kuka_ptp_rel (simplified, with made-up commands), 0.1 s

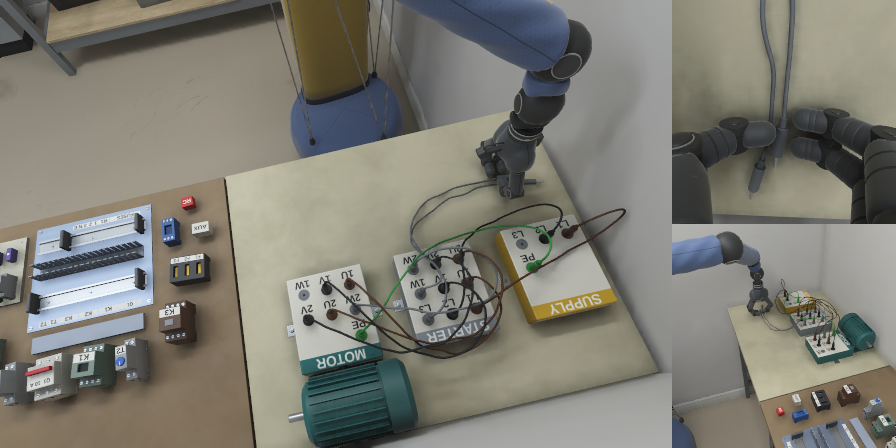R joints 91 -3 -122 66 -60 13 -11, 855 144 3, 1 1 -100, -99 12 -1, 13, tips 0 -19 157, 15 17 160, -15 17 160. Torso joints 809. Camera 1202 -289 846, -40 4 -92, 31 95 -9

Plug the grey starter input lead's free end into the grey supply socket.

GRIP(9.7)
